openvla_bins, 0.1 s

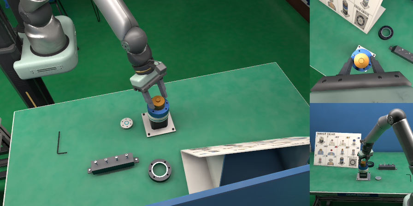R 9 -11 869, 31 77 56, -66 60 -45, 54. Camera 827, -2 -61 -79

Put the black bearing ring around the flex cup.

128 125 119 128 128 128 126
